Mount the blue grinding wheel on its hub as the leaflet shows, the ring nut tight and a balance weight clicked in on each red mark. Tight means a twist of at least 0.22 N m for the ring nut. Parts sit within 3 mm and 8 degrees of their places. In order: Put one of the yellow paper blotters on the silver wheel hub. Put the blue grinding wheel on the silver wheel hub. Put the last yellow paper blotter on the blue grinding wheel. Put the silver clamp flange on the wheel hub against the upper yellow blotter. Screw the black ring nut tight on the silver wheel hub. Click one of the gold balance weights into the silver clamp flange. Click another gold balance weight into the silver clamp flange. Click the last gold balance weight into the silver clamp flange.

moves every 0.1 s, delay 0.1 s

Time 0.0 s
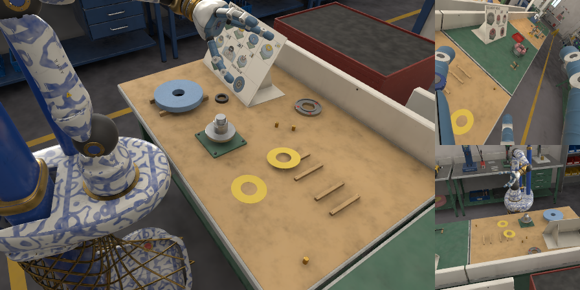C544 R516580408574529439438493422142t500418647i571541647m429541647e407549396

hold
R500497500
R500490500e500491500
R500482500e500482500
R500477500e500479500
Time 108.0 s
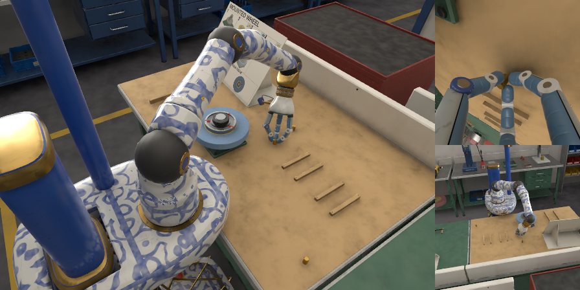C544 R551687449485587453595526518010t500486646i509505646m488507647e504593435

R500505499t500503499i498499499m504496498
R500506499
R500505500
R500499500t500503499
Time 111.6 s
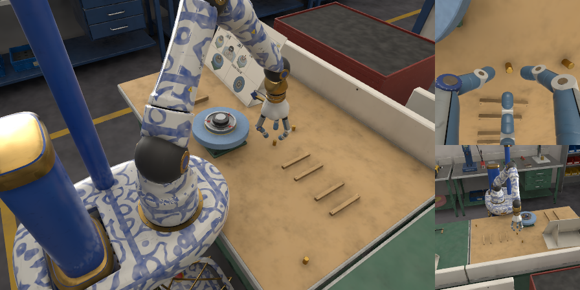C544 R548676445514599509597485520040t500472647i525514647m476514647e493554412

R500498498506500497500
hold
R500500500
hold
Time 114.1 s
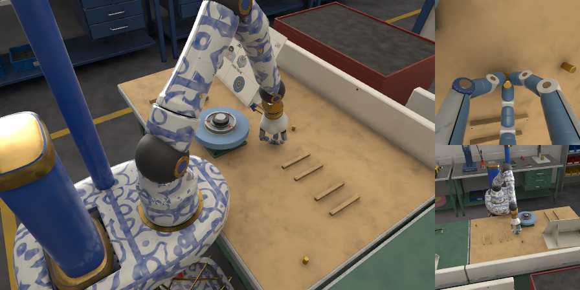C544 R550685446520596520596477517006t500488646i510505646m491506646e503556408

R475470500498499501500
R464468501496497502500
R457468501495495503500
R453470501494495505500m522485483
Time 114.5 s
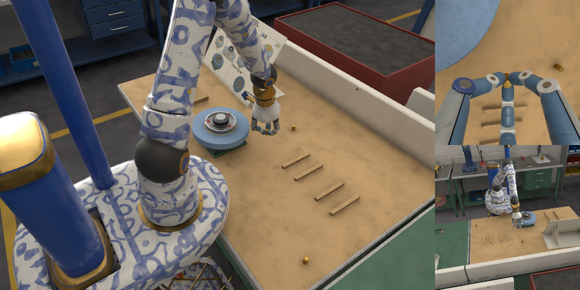C544 R540673446517597518596479520006t500488646i510505646m491506646e489548405

R452474501493495505500
R454480501494495504500
R458486501496496503500
R471497500497498502500
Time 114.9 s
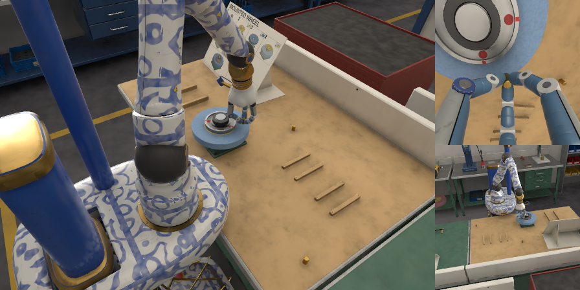C544 R519662447510599512595487529006t500488646i510505646m491506646e474542398

R484507500
R494507501t500519489i478489485
hold
hold
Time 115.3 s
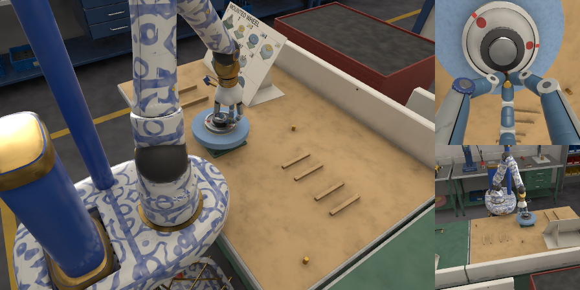C544 R510662447508599509595489531006t500488646i510505646m491506646e471541397

R500502498502500503500
R501505497504500505500
R502505498503500504500
R501504500
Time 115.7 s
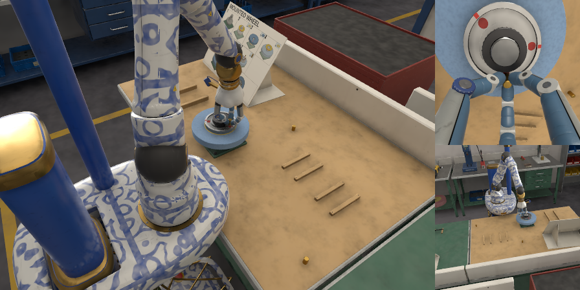C544 R510664446505599512595492530006t500488646i510505646m491506646e473541396

R499504500
R500504500
R500504500
R499504500m522484483
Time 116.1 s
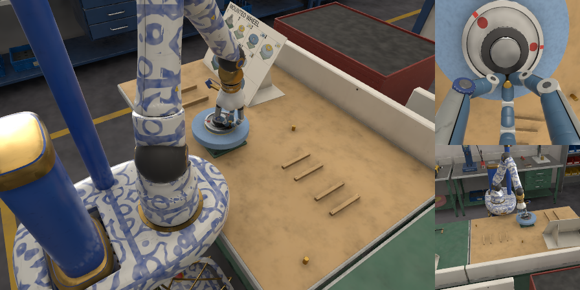C544 R510666446503599513595493530006t500488646i510505646m491506646e475542397

R499504500
hold
hold
R500502500t500509495i488494493m512491492
R500499500t500501500i499500500m501500500
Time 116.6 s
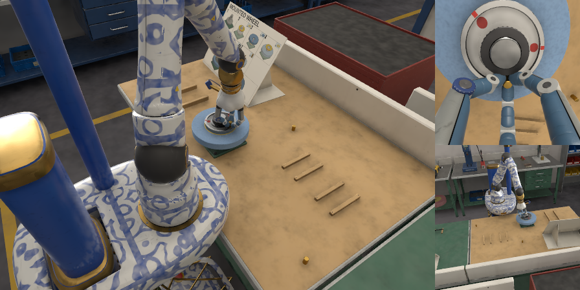C544 R510666446503599513595493530006t500489646i510505646m491506646e475542398

R500495500t500499500i501500500m499500500
R501490500t500499500i501501500m499501500
R506485502t500498499i501501499m499501499e495497494
R514485504500501499500t500498499i502501499m498501499
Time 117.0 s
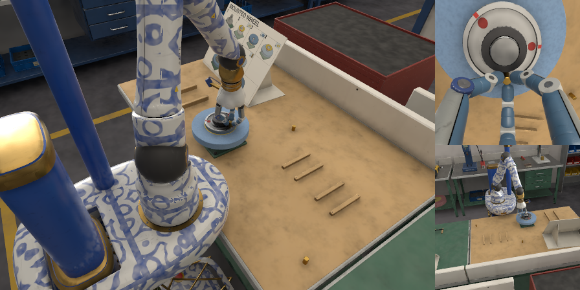C544 R511663446503599513595493530010t500486647i511506646m489507647e474541396

R530493510500503499500t500492500i507505500m492504500
R547502514501505500500t500487501i512507501m487507501
R555510517502510499500
R558514518503515497500m493504500
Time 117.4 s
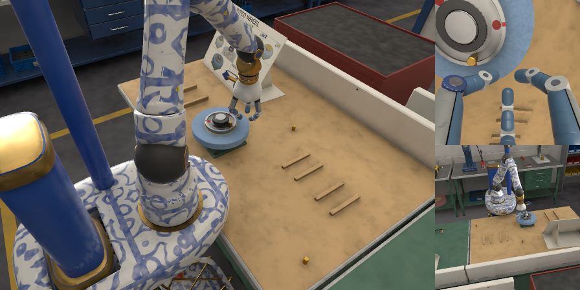C544 R527661451505599514597492524029t500476647i519511646m481512647e478543401

R557516518504518497500i503502500
R557519517506520497500
R556521516506521496500
R552520515506520496500
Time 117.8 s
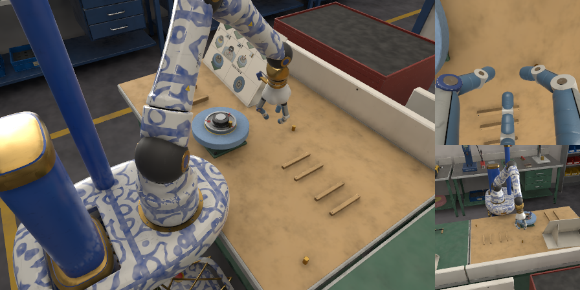C544 R553669458512598517599488496039t500472647i524514646m476514646e490555414

R539515512506516497500
R526510508504511498500
R512505504
R504502501502501499500
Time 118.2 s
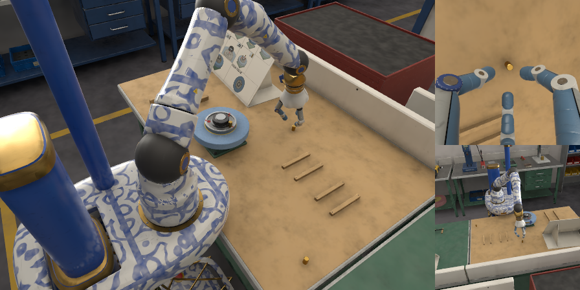C544 R568675463519596519596486475039t500472647i524514646m476514646e498565421

hold
hold
hold
hold
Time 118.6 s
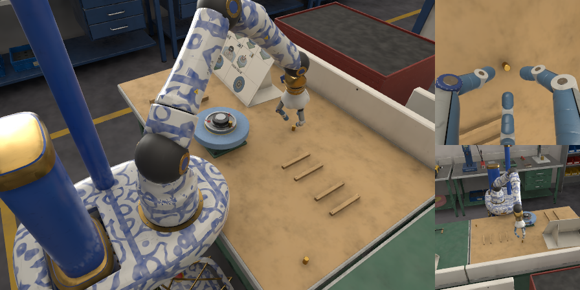C544 R569675463519596520596486474039t500472647i524514646m476514646e499565421

R499500500
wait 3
R502507502t500506500i496498500m504497500
R504515505
R505519505t500506500i496498500
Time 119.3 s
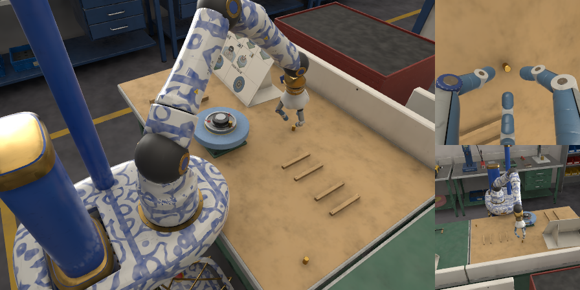C544 R569677463519596520596486474038t500473647i523514646m477514646e500566421

R505520504500501500500t500506500i496498500m504498500
R503517503t500506500i496498500m504498500e504513508
R501512501t500506500i496497500m504498500
R499506500t500506500i496497500m504497500
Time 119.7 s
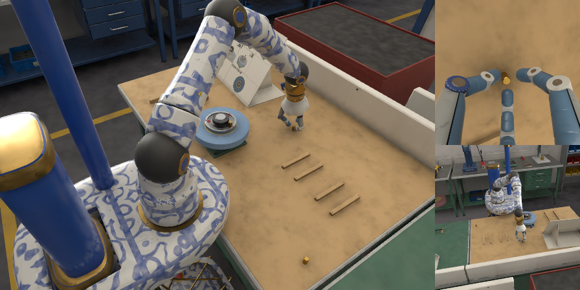C544 R571685465519596520595486473024t500482647i519511647m482511647e503573425

Rt500506500i496497500m504497500
R500500500t500506500i496498500m504497500
Rt500506500i495498500m505498500
Rt500506500i495498500m505498500
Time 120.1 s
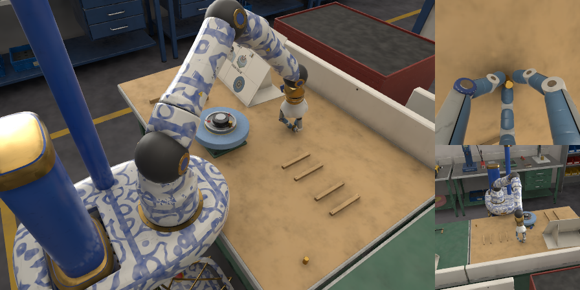C544 R571687466519596520595486474013t500489647i514508647m486508647e503573425

Rt500500499i498499500m501500500
Rt500508495i491494494m510494494
Rt500515491i482489488m518489488
Rt500520488i477487483m525485482
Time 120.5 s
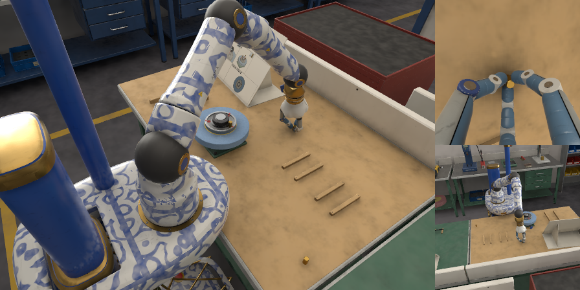C544 R571687466519596520595486473009t500491647i512507647m487507647e503573425

Rt500517490i481490487m521487485
Rt500510495i488494493m513492492
Rt500503499i496498499m505497498
Rt500499500i501500500m499500500
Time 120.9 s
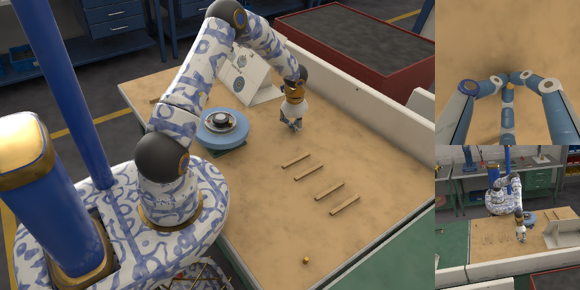C544 R571687466519596520595486473006t500493646i511506645m488507647e503573425

Rt500499500i501501500m499501500
Rt500498499i501501499m499501499
Rt500498500i502501500m498501500
Rt500492500i505503500m496502500
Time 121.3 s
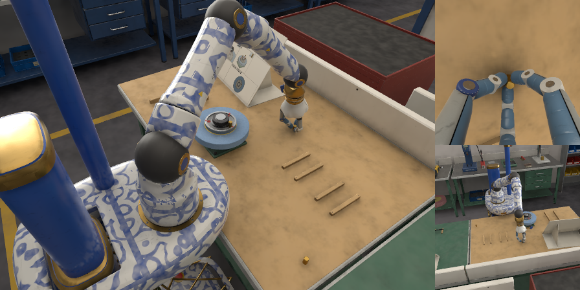C544 R571687466519596520595486473010t500491647i513507646m486508647e503573425

Rt500491500i506504500m495503500
Ri504502501m497501500
Ri501501501m500500499
Rm501499500
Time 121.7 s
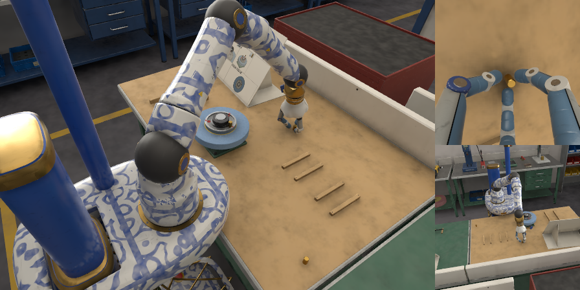C544 R571687466519596520595486473023t500482646i518510646m482511647e503573425

hold
hold
R501500500498500501500
R502500501496500503500
R502500502494500506500
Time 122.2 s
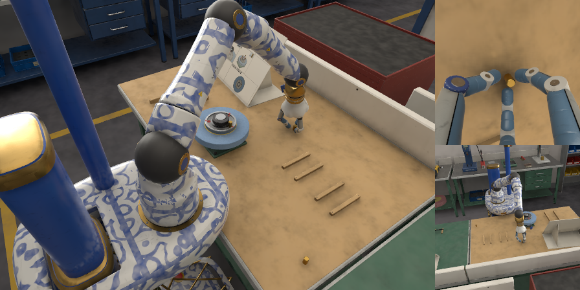C544 R571687466518597518596487474023t500481646i517510647m483510647e503574426

R503500502493500507500
R503500501494500506500
R502500500495500504500
R501499500
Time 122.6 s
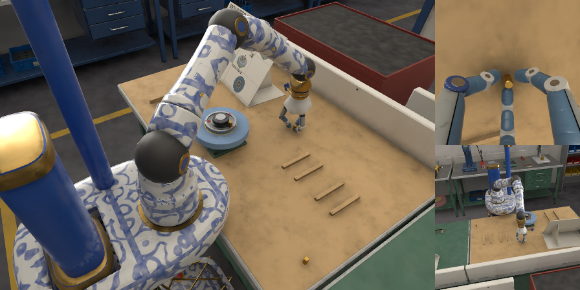C544 R572687466509599509596494475023t500481646i517510647m483510647e505580428

R500500500499500501500
hold
hold
R501499500t500502501i497498500m503498500
Rt500504501i495497500m505497500
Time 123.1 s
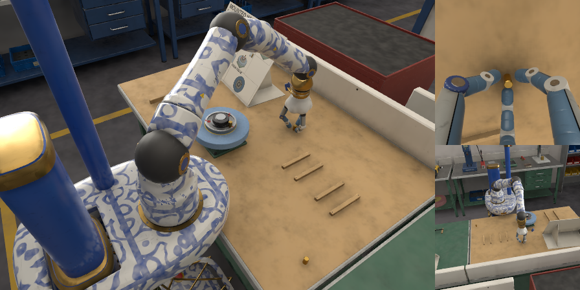C544 R572687466508599507597494475023t500481646i517510647m483510647e506582429

R501500500t500505500
Rt500506500i495497500m505497500
Rt500506500i495497500m505497500
Rt500506500i495497500m505497500
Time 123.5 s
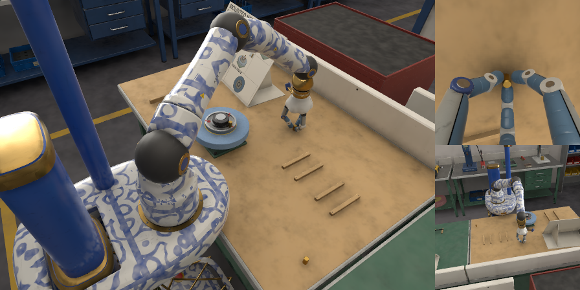C544 R572687466508599507597494475012t500486647i513507647m487507647e506582429

Rt500502499i498499499m502499499
Rt500509495i489494493m511493493
Rt500516490i481489486m520488486
Rt500520488i476486482m525485481
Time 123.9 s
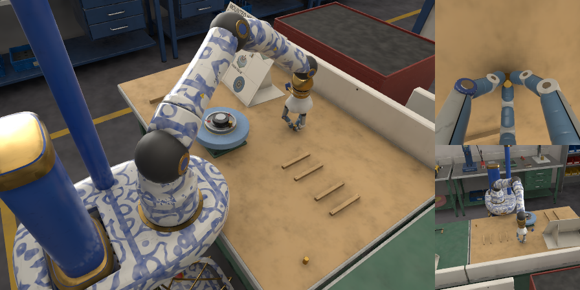C544 R572687466508599507597494475008t500488647i510506647m489507647e506582429

hold
hold
R500491500
R497483499m523485483
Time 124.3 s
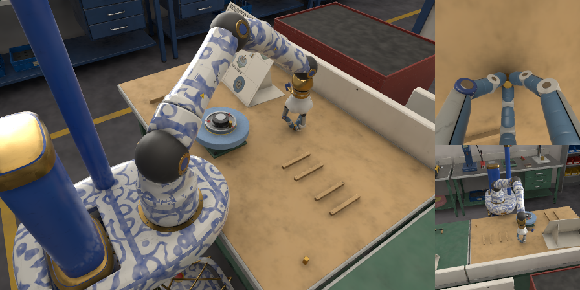C544 R572687466508599507597494475006t500489646i510505646m490506646e506582429

R485476497
R472471496500499500500
R461467494499498500500
R455467492498498501500
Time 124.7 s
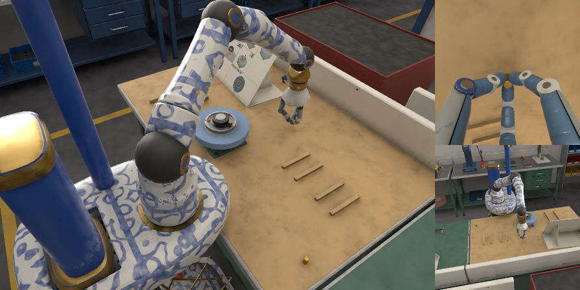C544 R566677465508599508597494475006t500489646i510505646m490506647e499573427

R452468492498498501500
R450470492498497501500e462470482
R448474491497496502500e463474480
R446478491497496502500e466476478
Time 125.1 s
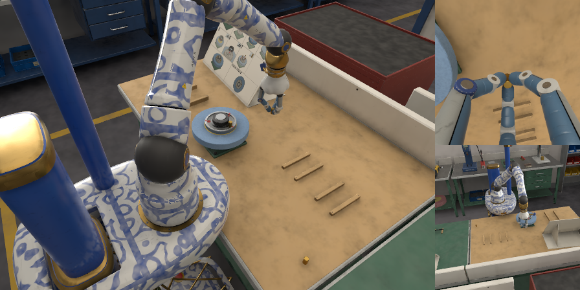C544 R545663462507600507598494479006t500489646i510505646m490506646e483557419

R445484491497496502500
R443490491497496502500
R442496491497496501500
R443502490498496501500
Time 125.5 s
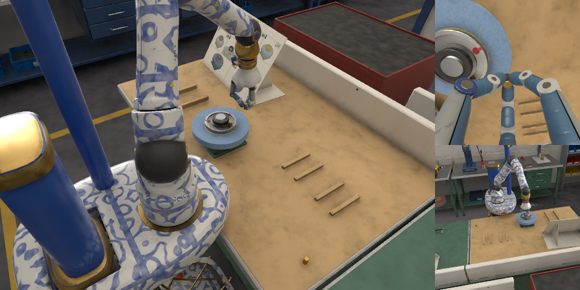C544 R520656458505600504599496486006t500489646i510505646m490506646e469547408

R446507490i477488484m523484483
R453510492498499501500
R468513495
R483513497
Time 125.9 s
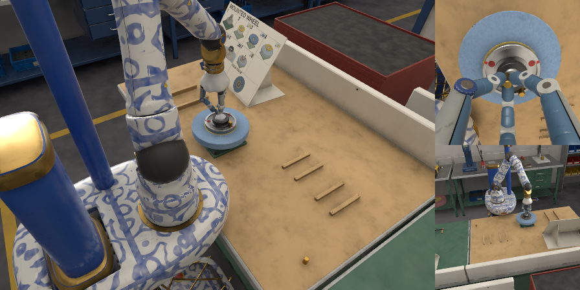C544 R496658454504600502599496490006t500489646i510505646m490506646e460543401

R493508498
hold
hold
hold
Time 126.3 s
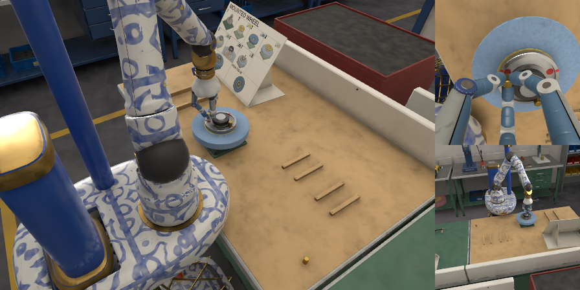C544 R492662454503600502599497490006t500489646i510505646m490506646e459544402

hold
R500503500501500497500
R499506500501500493500
R498505500
R499504500
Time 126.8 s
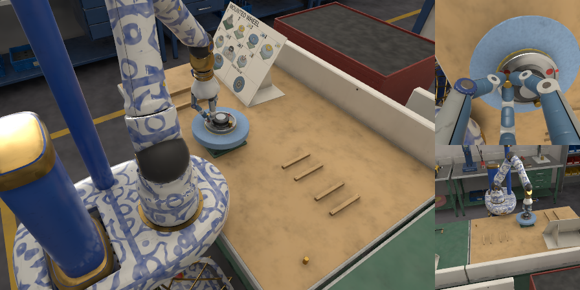C544 R492664454508600502599492490006t500489646i510505646m490506646e456545402

R501505500
R500505500
R499505500
R500505500i476489484m522483483
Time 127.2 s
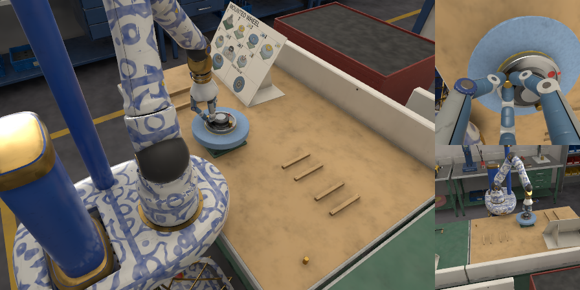C544 R491666454509600502599491490006t500489646i510505646m490506646e456546403

R500504500
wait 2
R500502500t500509495i488494493m512491492
R499500500t500500501i499500500m501500500
R499496500t500499500i501500500m499500500
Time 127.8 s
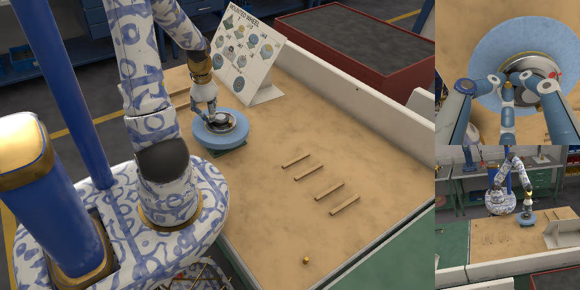C544 R491666454509600502599491490006t500490646i509506646m490507647e456546404

R500491499t500498500i501500500m499500500
R504485496t500498499i501500499m499500499
R511482491t500497499i501501499m499501499
R526487479500501499500t500492500i507504500m493504500e510491484
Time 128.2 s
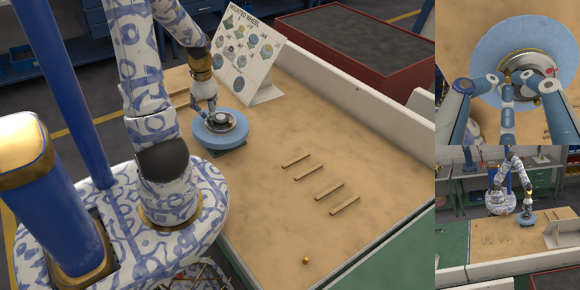C544 R492662453509600502599491490010t500487646i511507647m488507647e456544400

R539494467500502499500t500487500i512507500m489506500e516491485
R545498461500503500500t500488500m489505500e521492487
R548500459500505500500t500492500
R548501457500509500500
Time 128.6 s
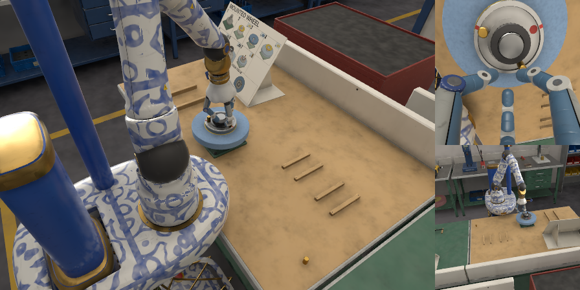C544 R507658440510599503599491487032t500476646i521512646m479512647e464540393

R546502455500512499500i502501500
R542503452500515499500
R538505448500517499500
R533508445500519499500
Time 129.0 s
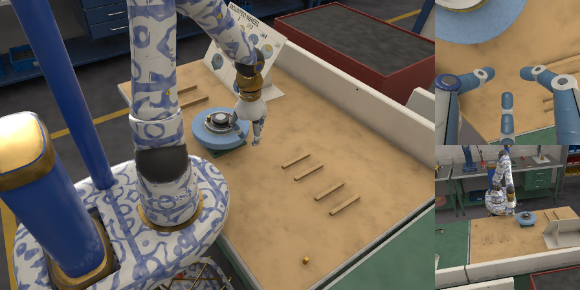C544 R527659420510599502595491470039t500472646i524514646m476514647e473538389

R529509443500520499500
R525510441500521499500
R522511440501522498500
R520512439501523498500
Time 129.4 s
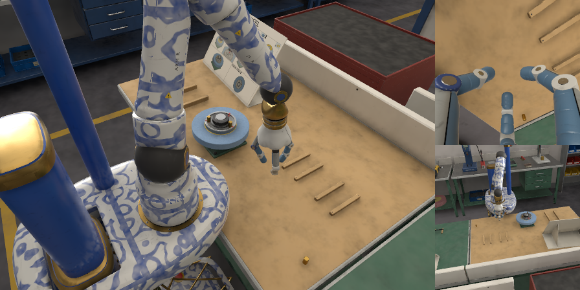C544 R539663394511599500582492443040t500472646i524514646m476514647e482538386

R518513439500523499500e529507500
R516513439500523499500e533509497
R514513438501523498500e536509490
R512514438501523498500e537510484
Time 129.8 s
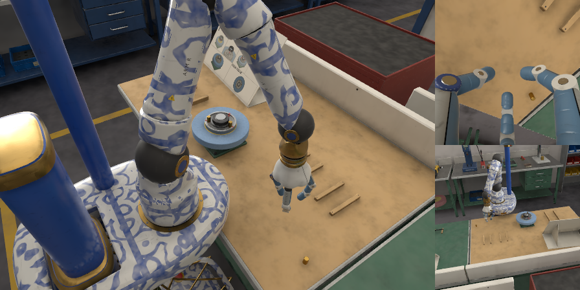C544 R547669367512599499557492418040t500472646i524514646m476514647e495540384

R510513442500521498500
R507510456500516499500
R505507471500511499500
R502504486500506499500
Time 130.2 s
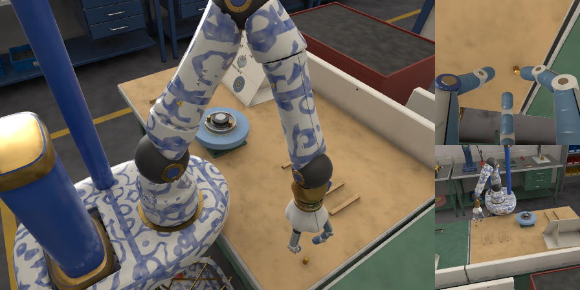C544 R551674342513599497530493405040t500472646i524514646m476514647e509545376

hold
R500499500
hold
R501501500t500502500i498499500m502499500
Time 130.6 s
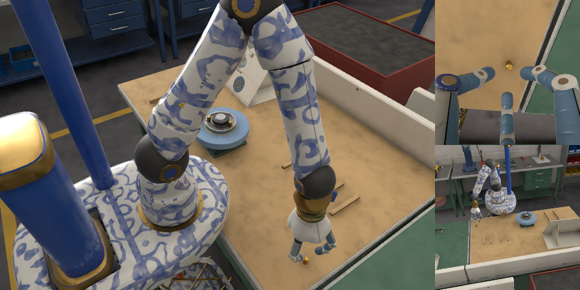C544 R551675339514599496524493403040t500472646i524514646m476514647e511546374

R502508499t500504500i496498500m504498500
R504515499m504498500
R505519499t500504500i496498500m504498500
R504520499t500504500i496498500m504498500
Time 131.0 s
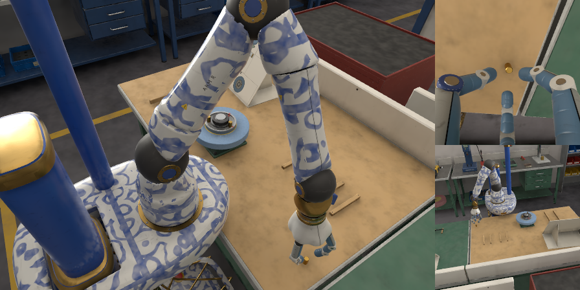C544 R553678338513599496524493403033t500475646i522513646m478512647e515548373

R503517500t500503499i496497498m504498498
R502512500t500509496i488493494m512493494
R500506500t500501500i499499500m502499500
Rt500505499i494496498m507496498
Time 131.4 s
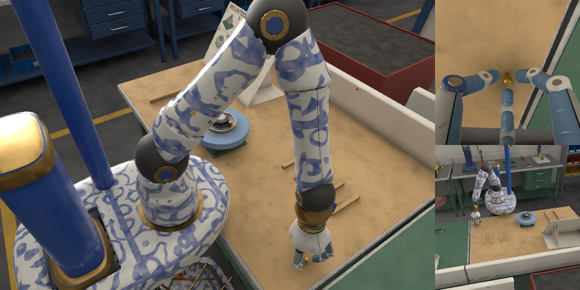C544 R554686338513599496524492403021t500481645i516509644m484509645e521552369

Rt500496502i505503503m495503503
Rt500497502
Ri505503503
Rt500501501i500500501m501499501
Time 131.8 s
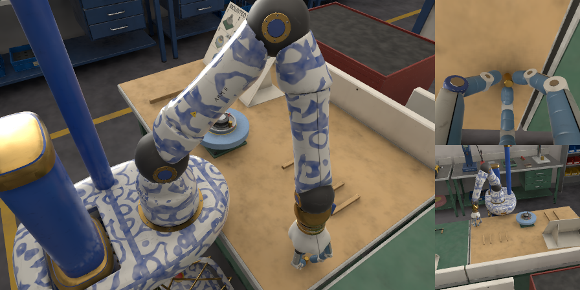C544 R554687338513599496525493403020t500481646i515509645m485509645e522552369

R501501500t500505500i497498501m503498501
Rt500505500m504498500
Rt500505500i496497500m505498500
Rt500505500i495497500m505497500
